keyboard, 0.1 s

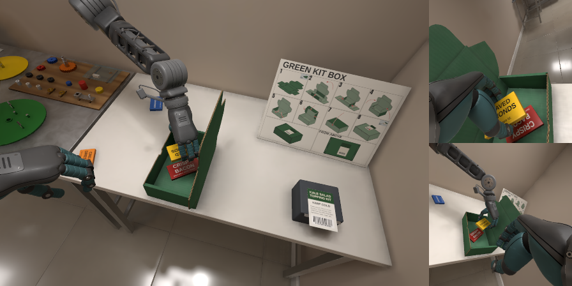R -238 367 174, 14 99 10, 79 -17 59, 30, tips 15 24 125, 21 69 125, 4 70 125, -12 70 121. L -64 534 377, 0 100 1, -43 -1 90, 50, tips 15 -11 124, 21 -76 125, 4 -76 125, -12 -77 121. Base. Camera 1455, 5 79 61, 100 -7 0

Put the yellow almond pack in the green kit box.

R> x1 L> f3 x15
